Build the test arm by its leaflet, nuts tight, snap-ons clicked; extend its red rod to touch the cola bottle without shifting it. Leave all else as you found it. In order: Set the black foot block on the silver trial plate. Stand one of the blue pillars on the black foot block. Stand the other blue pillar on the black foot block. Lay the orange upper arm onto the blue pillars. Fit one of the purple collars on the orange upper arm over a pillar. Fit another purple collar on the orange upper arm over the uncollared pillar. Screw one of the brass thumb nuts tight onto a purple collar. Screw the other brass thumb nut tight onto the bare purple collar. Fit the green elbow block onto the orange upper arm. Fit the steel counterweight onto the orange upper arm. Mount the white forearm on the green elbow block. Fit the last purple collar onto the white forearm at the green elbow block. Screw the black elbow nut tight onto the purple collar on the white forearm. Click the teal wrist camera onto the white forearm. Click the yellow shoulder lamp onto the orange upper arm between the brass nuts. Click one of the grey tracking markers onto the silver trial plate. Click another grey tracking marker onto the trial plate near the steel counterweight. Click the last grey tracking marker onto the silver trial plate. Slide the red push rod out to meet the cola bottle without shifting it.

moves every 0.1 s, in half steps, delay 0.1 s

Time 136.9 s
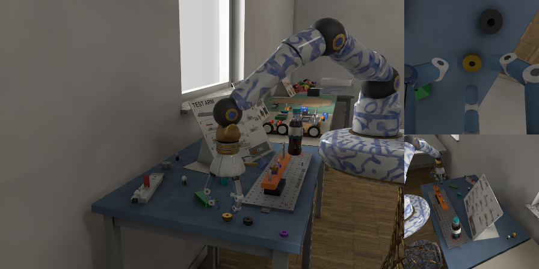C514 R516603460500600499446500416039t500472647i524514646m476514647e581495479

R500528500
R500520500
hold
hold
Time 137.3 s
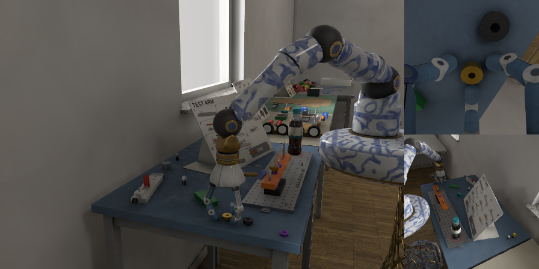C514 R516608459500600499446499416039t500472647i524514646m476514647e579498479

hold
Rt500505500i496498500m504497500
R500500500
Rt500505500i496498500m504497500
Rt500505500i496498500m505498500
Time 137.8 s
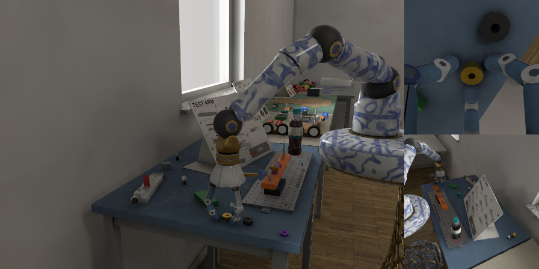C514 R516608459500600499446499416033t500476647i522512646m478512647e579498479

Rt500505500i496498500m505498500
Rt500505500i496498500m505498500
Rt500505500i496498500m505497500
Rt500500499i496497500m500499500
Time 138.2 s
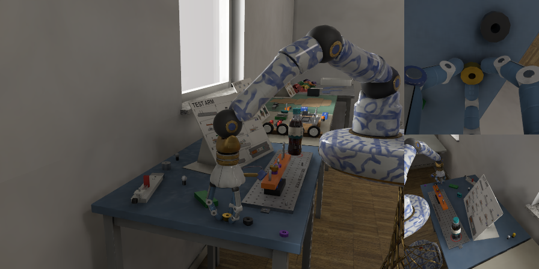C514 R516608459500600499446499416023t500481647i518510647m483510647e579498479

Rt500504498i495497498m506496497
Rt500509496i490495495m511493494
Rt500511496i489494494m513493493
hold
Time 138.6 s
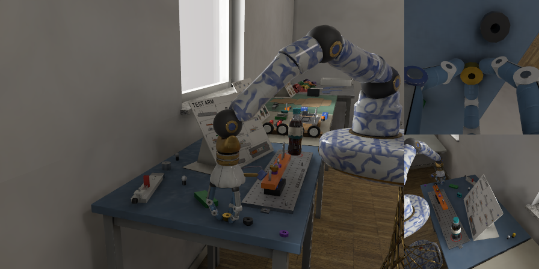C514 R516608459500600499446499416021t500482647i516509647m484509647e579498479

hold
Rt500509496m512492493
hold
hold
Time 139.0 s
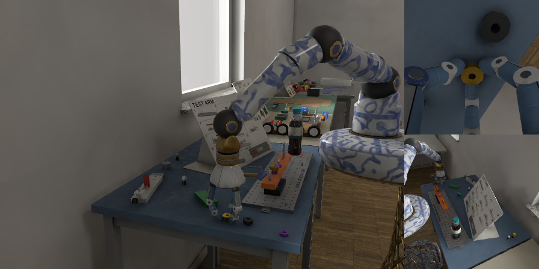C514 R516608459500600499446499416020t500482647i516509646m484510647e579498479

R507476508500492500500
R515450518500482500500
R529428535500468500500i489494494m513492494
R543418551500452500500t500511495i487494493m514491493
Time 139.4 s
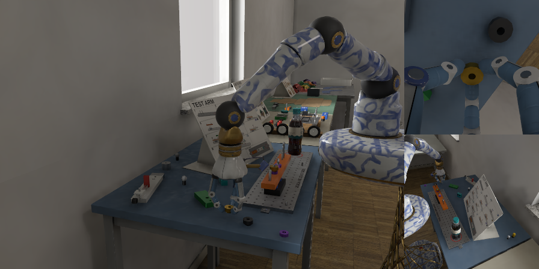C514 R519598464499600499459499409020t500482647i516509646m484510646e582487482

R553414562500442500500e545402546
R558418567502438499500m514491492e549408551
R564432576502436499500e546416562
R567448587502434499500
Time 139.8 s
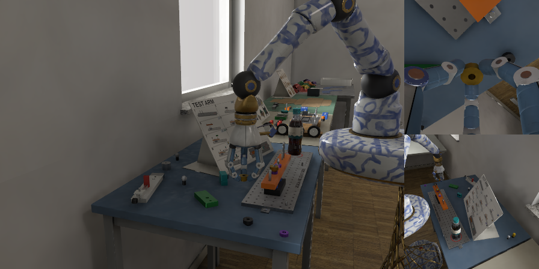C514 R532582478498600499504499400020t500483647i515509646m484509647e593466494

R570472595503434497500
R573492596503434497500
R573504596501430497500
R574506593502426499500
